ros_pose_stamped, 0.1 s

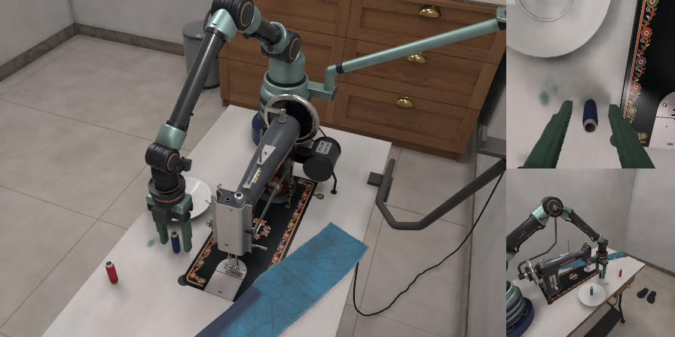R 483 -71 33, 0 0 -100, 0 100 0, 45. Camera 1008 311 789, -70 -28 -66, -38 93 1
pose: {position: {x: 0.4828, y: -0.0709, z: 0.0333}, orientation: {x: 0.000, y: -1.000, z: 0.000, w: 0.001}}
gripper: {position: 0.0450}

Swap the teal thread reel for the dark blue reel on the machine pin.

pose: {position: {x: 0.4827, y: -0.0710, z: 0.0333}, orientation: {x: 0.000, y: -1.000, z: -0.001, w: 0.001}}
gripper: {position: 0.0179}
